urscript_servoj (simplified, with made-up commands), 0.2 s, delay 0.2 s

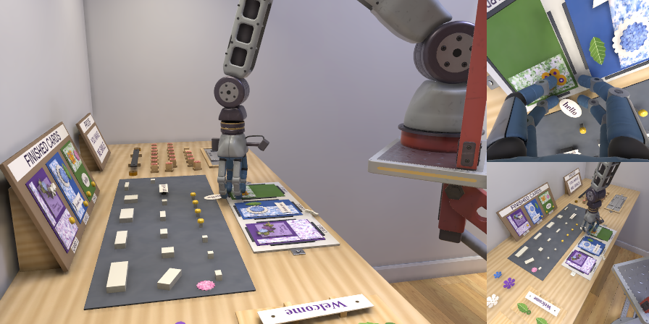R joints -20 47 118 -1 16 -90, 689 158 19, -1 -1 -100, -35 94 0, 31, tips 18 -24 146, 18 23 146, -18 23 147, -18 -23 146. Torso joints 484. Base. Camera 142 1018 351, 50 -83 -24, -86 -52 0
servoj([-0.3432, 0.8122, 2.0572, -0.0103, 0.2797, -1.5711])
rq_move(192)
set_thumb([0.018, -0.024, 0.146])
set_index([0.018, 0.023, 0.146])
set_middle([-0.018, 0.023, 0.147])
set_ring([-0.018, -0.023, 0.146])
set_torso([0.484])
set_base([0.000, 0.000, 0.0000])

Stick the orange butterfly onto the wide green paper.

servoj([-0.3417, 0.8096, 2.0588, -0.0051, 0.2799, -1.5785])
rq_move(201)
set_thumb([0.018, -0.021, 0.146])
set_index([0.018, 0.020, 0.146])
set_middle([-0.018, 0.019, 0.146])
set_ring([-0.018, -0.020, 0.146])
set_base([0.000, 0.000, 0.0001])
